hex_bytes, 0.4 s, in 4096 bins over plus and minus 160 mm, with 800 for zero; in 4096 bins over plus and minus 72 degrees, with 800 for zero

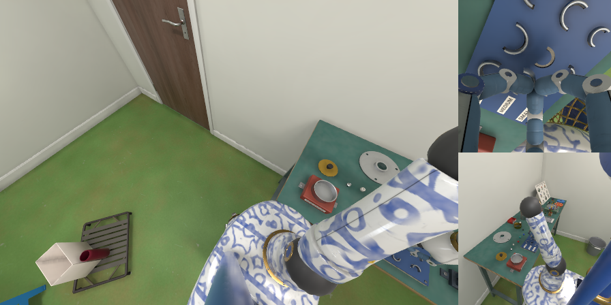R 561 576 -15, -1 100 1, -52 1 -86, 2, tips 0 -10 133, 7 5 133, -7 5 132. Base. Camera 626, 0 87 49, 100 0 0

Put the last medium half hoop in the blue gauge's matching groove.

8B58B39517FD7FE8A2FFF800800800800800800800800800800800800
